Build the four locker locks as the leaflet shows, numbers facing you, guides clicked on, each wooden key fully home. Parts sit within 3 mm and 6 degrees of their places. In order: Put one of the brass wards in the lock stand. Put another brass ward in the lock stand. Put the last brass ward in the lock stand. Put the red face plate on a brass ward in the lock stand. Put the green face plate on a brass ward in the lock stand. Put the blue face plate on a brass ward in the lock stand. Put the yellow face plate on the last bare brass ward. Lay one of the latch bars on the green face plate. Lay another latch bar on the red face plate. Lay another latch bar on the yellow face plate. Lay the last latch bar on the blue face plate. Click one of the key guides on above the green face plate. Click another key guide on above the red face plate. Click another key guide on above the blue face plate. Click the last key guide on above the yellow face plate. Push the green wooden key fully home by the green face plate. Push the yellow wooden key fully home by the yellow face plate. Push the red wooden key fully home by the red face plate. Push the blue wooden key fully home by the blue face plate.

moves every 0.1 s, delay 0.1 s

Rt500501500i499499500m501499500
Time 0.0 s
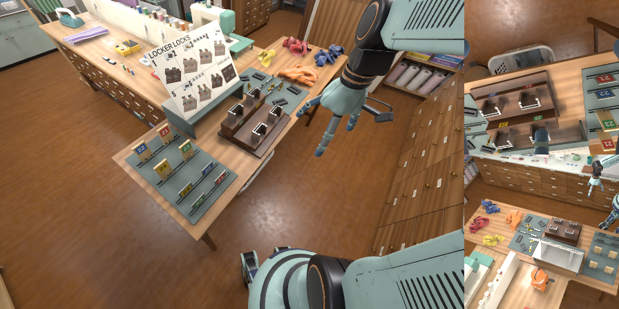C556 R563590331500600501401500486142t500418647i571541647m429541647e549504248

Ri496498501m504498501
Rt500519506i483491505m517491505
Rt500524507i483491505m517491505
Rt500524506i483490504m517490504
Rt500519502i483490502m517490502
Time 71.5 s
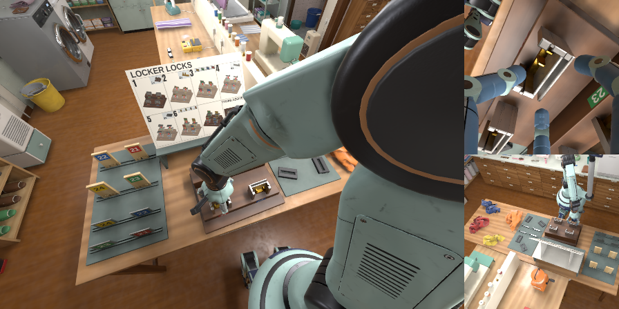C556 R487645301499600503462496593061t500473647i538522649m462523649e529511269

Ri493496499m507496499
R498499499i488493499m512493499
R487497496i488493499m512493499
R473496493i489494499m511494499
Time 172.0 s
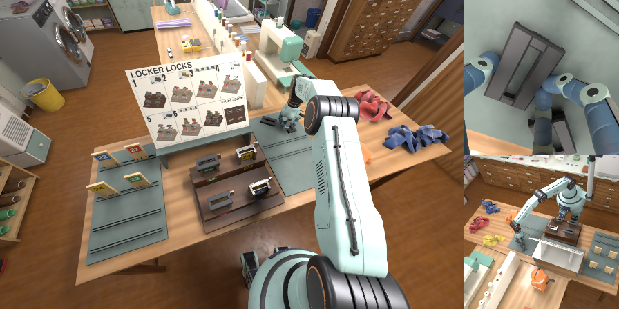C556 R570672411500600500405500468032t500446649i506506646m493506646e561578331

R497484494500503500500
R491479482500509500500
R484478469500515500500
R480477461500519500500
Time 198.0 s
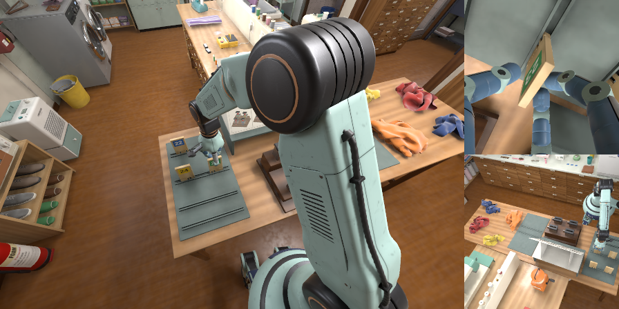C556 R479648346500600500469500595019t500469647i509506646m491505647e519528294

Rt500505501
Rt500506501
Rt500507500
Rt500509499
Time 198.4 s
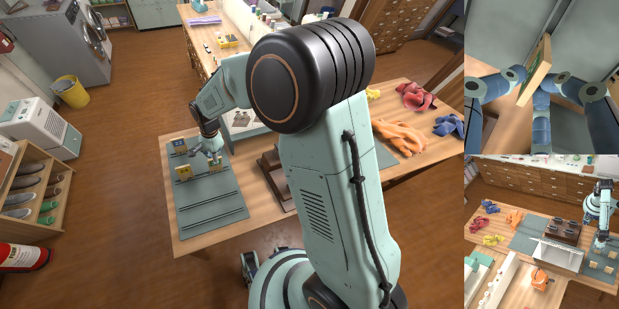C556 R479648346500600500469500595010t500476649i507503645m494503645e519528294

Rt500510498
Rt500510497
Rt500511497
Rt500510496i496497498m504496497
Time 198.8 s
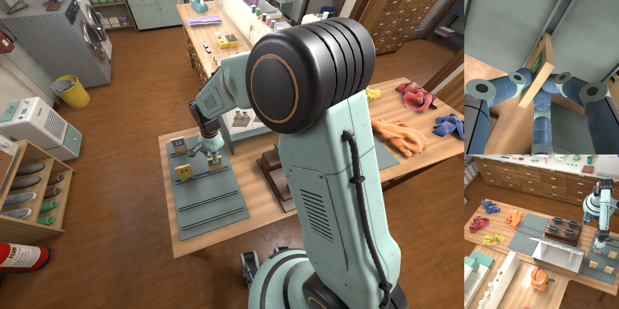C556 R479648346500600500469500595007t500482649i507505645m494505646e519528294

Ri495495497m506493495
R500499500i496493497m505491495
R502491501i496492497
R505481501i496491497
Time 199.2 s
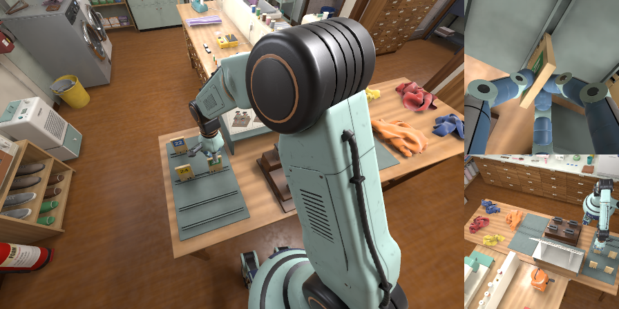C556 R480647346500600500469501595006t500483649i507505646m494504645e520527293

R514471502i495491496
R525466503499499500500
R534463504498499499500
R537464505497499499500
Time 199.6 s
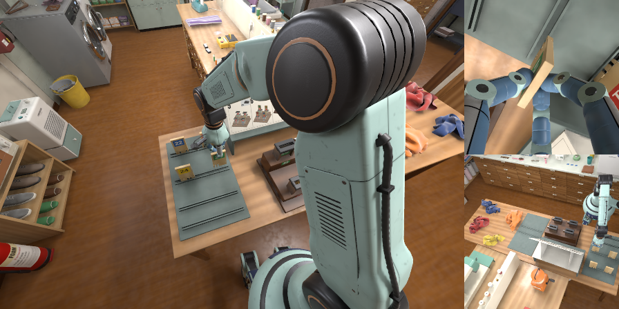C556 R486636347500600499468501595005t500482649i506503646m494503645e526522289

R538465505497499499500
R540466506498499498500
R541468506498499498500
R543470506498499499500
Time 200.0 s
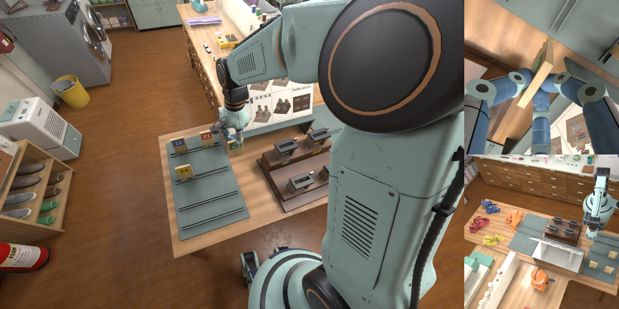C556 R503620349501600496467504594005t500482649i506503645m494503645e535516283

R544473506497499499500
R545475506
R547480507498499498500
R549484507497499498500
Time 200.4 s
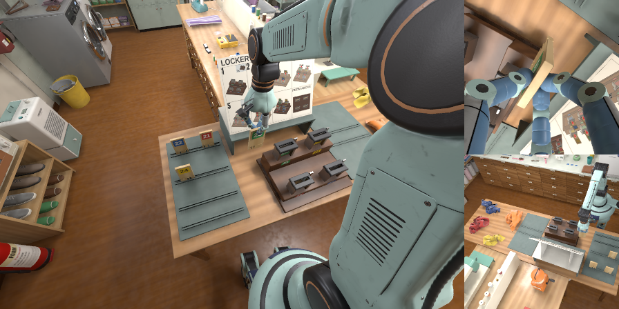C556 R523608352502600493466507594005t500482649i506503645m494503645e543512278

R550492507497499498500
R550500507498499498500
R540507506
R527511504499499499500
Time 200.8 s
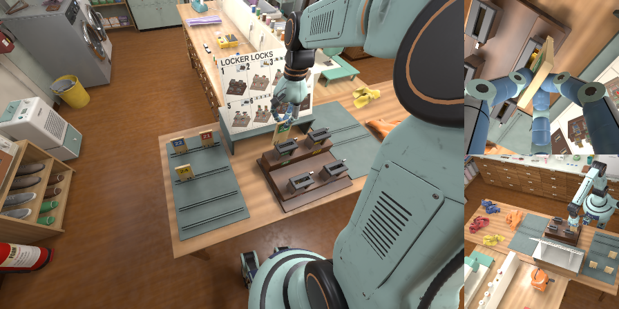C556 R545604355504599489464511593005t500482649i506503645m494503645e548512279

R513508502
R504503501500500499500
R500500500
hold
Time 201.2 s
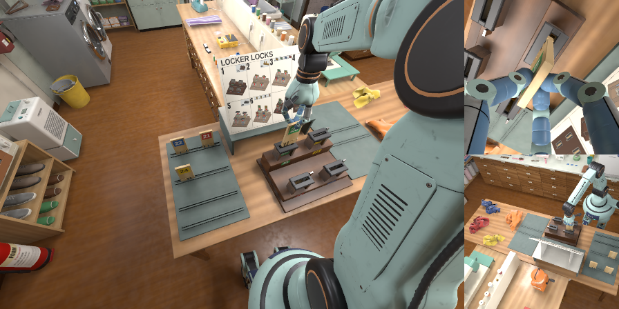C556 R552607356505599489464512592005t500482649i506503645m494503645e550514281

hold
hold
R500505500501500502500
R501509501501500504500
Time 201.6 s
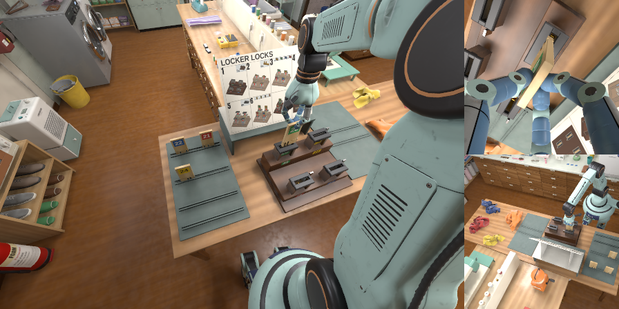C556 R552607356505599489464512592005t500482649i506503645m494503645e550513281

R501510501
R501511500
R500514500
R500517500
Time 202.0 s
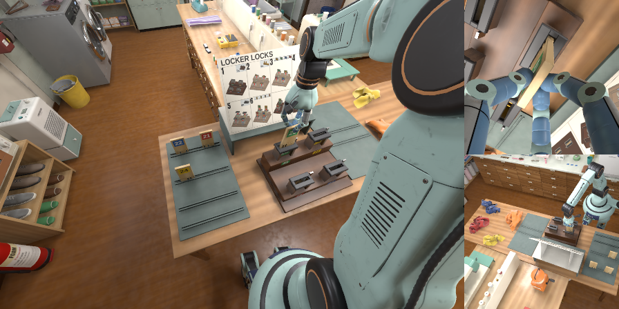C556 R552612356502599489464510593005t500482649i506503645m494503645e550514283

R500517500
R500514500
R500512500
R500511500
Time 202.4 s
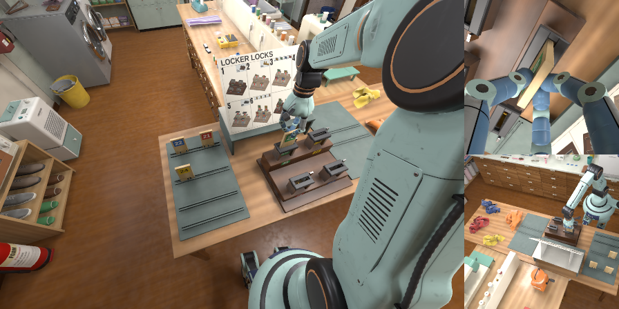C556 R552619356502599489464511593005t500482649i506503645m494503645e550516286

R500511500
R500511499
hold
R500502500
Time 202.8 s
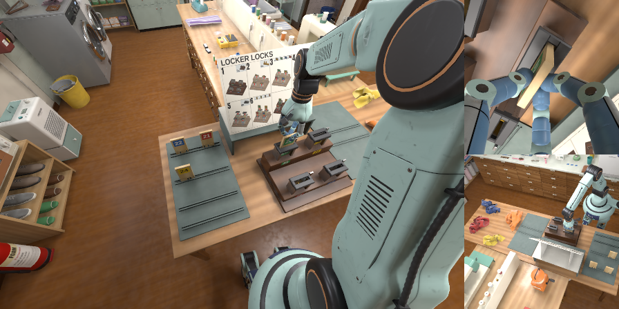C556 R552623356502599489464510593005t500482649i506503645m494503645e550517287

hold
hold
Rt500496499i504502500m496502500
hold
Rt500496499
